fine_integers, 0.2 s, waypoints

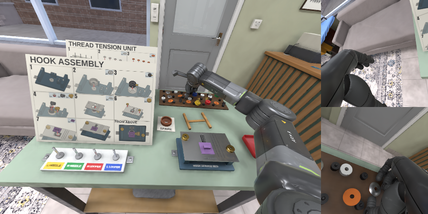R 597 -508 3, 0 0 -100, 71 -71 0, 20, tips 17 22 106, 17 71 107, 6 43 74, -10 40 66, -22 39 60. L 419 369 312, 0 0 -100, -100 0 0, 96, tips 15 12 123, 21 -106 124, 4 -106 125, -13 -107 122, -28 -104 102. Base. Head -29 32. Camera 153 -44 416, 65 -41 -64, -48 -88 8
59742,-50817,336,-28998,-12047,-61,1969,1698,2247,10629,1693,7094,10693,615,4336,7444,-995,4019,6606,-2157,3912,5983,41874,36878,31240,22217,-22190,-39,9600,1507,1198,12309,2109,-10566,12423,399,-10620,12530,-1253,-10688,12155,-2813,-10438,10221,0,0,0,-5051,5597

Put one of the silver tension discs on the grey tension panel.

59733,-50736,-15,-28990,-12037,-43,2022,1725,2222,10645,1686,7132,10738,591,4413,7427,-1000,4046,6676,-2129,3913,6031,41850,36898,31240,22219,-22191,-49,9600,1507,1198,12309,2109,-10566,12423,399,-10620,12530,-1253,-10688,12155,-2813,-10438,10221,-4,-3,-1,-5040,5599
